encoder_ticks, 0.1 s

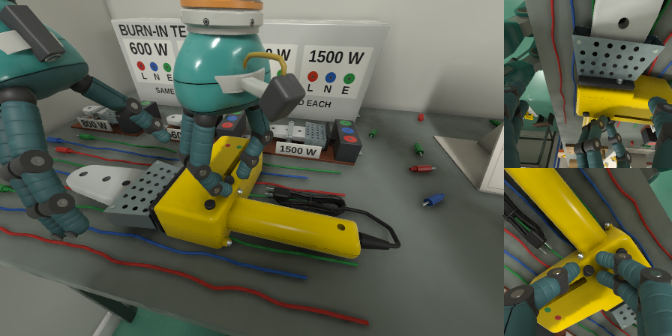R joints 130 10 -124 93 -46 39 114, 360 87 87, -2 2 -100, -79 62 3, 17, tips 0 -18 145, 12 16 147, -12 16 147. L joints 74 88 -81 132 -82 49 57, 320 197 111, 0 -42 -91, 100 4 -1, 126, tips 0 75 145, 12 -74 147, -12 -74 147. Torso joints 483. Base. Head 14 40. Camera 191 20 249, 75 18 -64, 23 -97 0
3532,2163,638,3105,1527,2490,3343,17,0,-18,145,12,16,147,-12,16,147,2890,3049,1127,3555,1118,2600,2695,126,0,75,145,12,-74,147,-12,-74,147,483,0,0,2048,2203,2502

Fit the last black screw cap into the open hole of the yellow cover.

3527,2161,637,3100,1524,2489,3337,17,0,-17,146,12,16,147,-12,16,147,2891,3049,1127,3554,1118,2600,2695,126,0,74,146,12,-74,147,-12,-74,147,483,0,0,2048,2202,2502
